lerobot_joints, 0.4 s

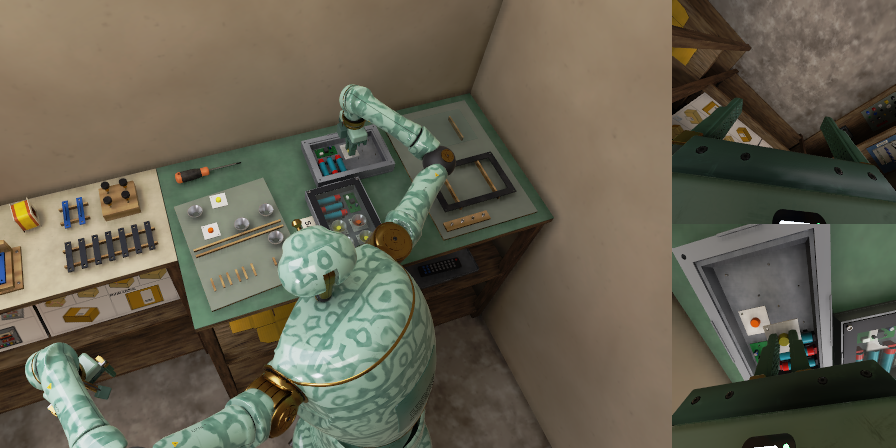R joints 128 91 -83 104 152 -144 16, 453 -520 873, 1 0 -100, -82 58 -1, 15. L joints 7 126 11 99 152 -92 42, 525 440 880, -1 -1 -100, -1 100 -1, 110. Torso joints 90. Base. Camera -64 423 2138, 27 -46 -85, -82 -57 5
{"right_j1.pos": 128.1, "right_j2.pos": 90.8, "right_j3.pos": -82.6, "right_j4.pos": 103.5, "right_j5.pos": 152.2, "right_j6.pos": -144.3, "right_j7.pos": 16.2, "right_grip.pos": 13, "left_j1.pos": 6.7, "left_j2.pos": 126.4, "left_j3.pos": 11.3, "left_j4.pos": 99.3, "left_j5.pos": 151.7, "left_j6.pos": -92.3, "left_j7.pos": 42.3, "left_grip.pos": 100, "t1.pos": 89.8, "forward.pos": 0.0, "left.pos": 0.0, "turn_left.pos": 0.0}

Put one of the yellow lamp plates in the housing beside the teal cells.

{"right_j1.pos": 127.1, "right_j2.pos": 95.0, "right_j3.pos": -82.4, "right_j4.pos": 107.2, "right_j5.pos": 151.6, "right_j6.pos": -143.2, "right_j7.pos": 16.4, "right_grip.pos": 8, "left_j1.pos": 6.8, "left_j2.pos": 126.4, "left_j3.pos": 11.3, "left_j4.pos": 99.3, "left_j5.pos": 151.7, "left_j6.pos": -92.3, "left_j7.pos": 42.3, "left_grip.pos": 100, "t1.pos": 89.8, "forward.pos": -0.1, "left.pos": 0.0, "turn_left.pos": 0.0}
